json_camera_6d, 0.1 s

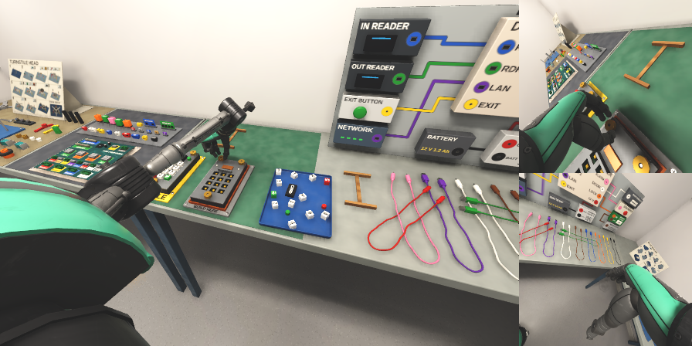R 482 149 22, 2 77 64, 79 -40 46, 96, tips 15 -12 123, 21 106 124, 4 106 125, -13 107 122, -28 104 102. L -141 -67 782, 5 76 65, 81 35 -47, 24, tips 15 -27 124, 24 -66 125, 6 -66 125, -10 -40 64, -21 -39 58. Base. Camera 505, -3 -77 -64
{"right": {"position": [0.482, 0.149, 0.022], "rotation": [-0.611, -0.495, 0.618, 0.792, -0.401, 0.461], "gripper": 0.096, "thumb": [0.015, -0.012, 0.123], "index": [0.021, 0.106, 0.124], "middle": [0.004, 0.106, 0.125], "ring": [-0.013, 0.107, 0.122], "little": [-0.028, 0.104, 0.102]}, "left": {"position": [-0.141, -0.067, 0.782], "rotation": [0.581, -0.552, 0.598, 0.813, 0.348, -0.467], "gripper": 0.024, "thumb": [0.015, -0.027, 0.124], "index": [0.024, -0.066, 0.125], "middle": [0.006, -0.066, 0.125], "ring": [-0.010, -0.040, 0.064], "little": [-0.021, -0.039, 0.058]}, "base": [0.000, 0.000, 0.000]}

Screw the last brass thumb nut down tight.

{"right": {"position": [0.482, 0.149, 0.022], "rotation": [-0.611, -0.496, 0.617, 0.792, -0.401, 0.462], "gripper": 0.096, "thumb": [0.015, -0.012, 0.123], "index": [0.021, 0.106, 0.124], "middle": [0.004, 0.106, 0.125], "ring": [-0.013, 0.107, 0.122], "little": [-0.028, 0.104, 0.102]}, "left": {"position": [-0.141, -0.062, 0.786], "rotation": [0.234, -0.639, 0.733, 0.972, 0.124, -0.202], "gripper": 0.019, "thumb": [0.015, -0.029, 0.124], "index": [0.024, -0.063, 0.125], "middle": [0.006, -0.062, 0.125], "ring": [-0.010, -0.040, 0.066], "little": [-0.021, -0.039, 0.060]}, "base": [0.000, 0.000, 0.000]}
